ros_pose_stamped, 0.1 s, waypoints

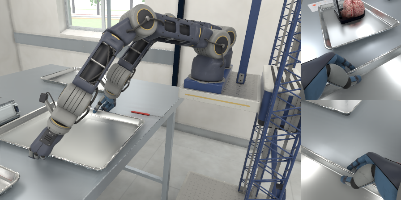R 590 421 21, 53 44 -72, 8 -87 -48, 10, tips 12 23 104, 13 55 105, 5 36 56, -8 35 49. L 567 735 21, 58 -27 -77, 5 -93 37, 10, tips 13 -23 104, 13 -55 105, 5 -37 56, -9 -35 50. Camera 38 1111 436, 37 -84 -38, -91 -42 4
right_pose: {position: {x: 0.5898, y: 0.4214, z: 0.0207}, orientation: {x: -0.927, y: 0.034, z: -0.279, w: 0.249}}
right_gripper: {position: 0.0102}
right_thumb: {thumb_x: 0.0125, thumb_y: 0.0230, thumb_z: 0.1041}
right_index: {index_x: 0.0128, index_y: 0.0552, index_z: 0.1047}
right_middle: {middle_x: 0.0053, middle_y: 0.0364, middle_z: 0.0556}
right_ring: {ring_x: -0.0085, ring_y: 0.0352, ring_z: 0.0493}
left_pose: {position: {x: 0.5671, y: 0.7354, z: 0.0211}, orientation: {x: 0.936, y: 0.083, z: 0.297, w: 0.169}}
left_gripper: {position: 0.0101}
left_thumb: {thumb_x: 0.0133, thumb_y: -0.0233, thumb_z: 0.1041}
left_index: {index_x: 0.0131, index_y: -0.0552, index_z: 0.1050}
left_middle: {middle_x: 0.0054, middle_y: -0.0367, middle_z: 0.0561}
left_ring: {ring_x: -0.0087, ring_y: -0.0353, ring_z: 0.0495}

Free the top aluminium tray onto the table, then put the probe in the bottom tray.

right_pose: {position: {x: 0.5898, y: 0.4201, z: 0.0220}, orientation: {x: -0.928, y: 0.032, z: -0.279, w: 0.245}}
right_gripper: {position: 0.0158}
right_thumb: {thumb_x: 0.0126, thumb_y: 0.0192, thumb_z: 0.1040}
right_index: {index_x: 0.0127, index_y: 0.0596, index_z: 0.1048}
right_middle: {middle_x: 0.0053, middle_y: 0.0363, middle_z: 0.0599}
right_ring: {ring_x: -0.0085, ring_y: 0.0346, ring_z: 0.0565}
left_pose: {position: {x: 0.5668, y: 0.7363, z: 0.0227}, orientation: {x: 0.935, y: 0.084, z: 0.301, w: 0.165}}
left_gripper: {position: 0.0159}
left_thumb: {thumb_x: 0.0125, thumb_y: -0.0192, thumb_z: 0.1048}
left_index: {index_x: 0.0126, index_y: -0.0594, index_z: 0.1055}
left_middle: {middle_x: 0.0054, middle_y: -0.0366, middle_z: 0.0595}
left_ring: {ring_x: -0.0087, ring_y: -0.0347, ring_z: 0.0562}
